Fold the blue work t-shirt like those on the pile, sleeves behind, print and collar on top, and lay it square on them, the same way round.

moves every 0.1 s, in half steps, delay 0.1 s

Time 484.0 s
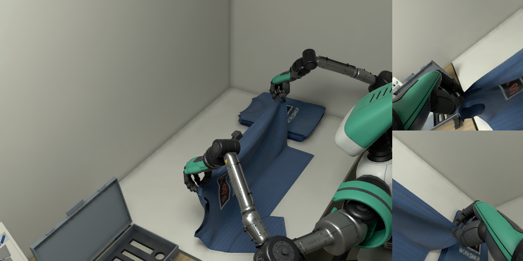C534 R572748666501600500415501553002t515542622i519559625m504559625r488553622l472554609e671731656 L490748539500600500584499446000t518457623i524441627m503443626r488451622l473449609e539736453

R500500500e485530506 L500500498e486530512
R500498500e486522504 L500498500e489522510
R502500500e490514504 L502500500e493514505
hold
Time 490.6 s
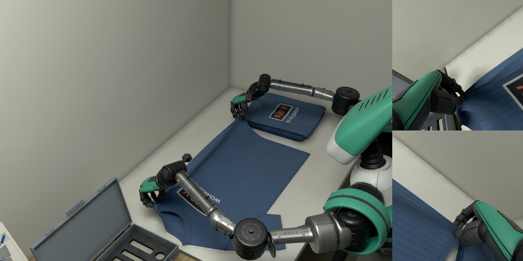C534 R534786693500600500416500554002t515542622i519559625m504559625r488553622l472554609e635747656 L451786562500600500584500446000t518457623i524441627m503443626r488451622l473449609e526753485

R483514511500498500500 L483514511
R478520514 L478520514502498500500
R476522516 L476524514
R476522514 L476524514
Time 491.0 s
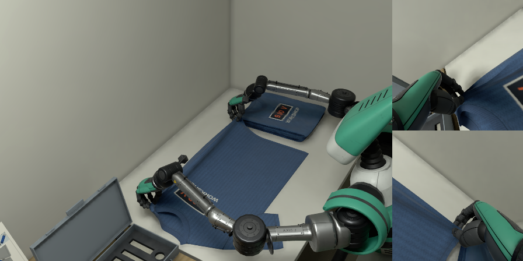C534 R530789695500600500415500553002t515542622i519559625m504559625r488553622l472554609e631748655 L447789564500600501585500447000t518457623i524441627m503443626r488451622l473449609e526754489

R478522514 L478524514
R480524511 L480524513
R480526511 L480526513
R480528511 L480526513
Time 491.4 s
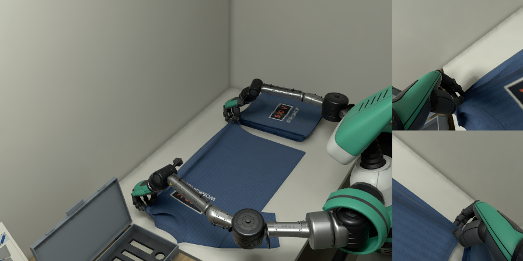C534 R525795698500600500415500553002t515542622i519559625m504559625r488553622l472554609e624750652 L442795567501600501585500447000t518457623i524441627m503443626r488451622l473449609e526755496

R481528509 L482528513
R483526509 L486528512
R487522506 L489524510
R490516504 L493516507
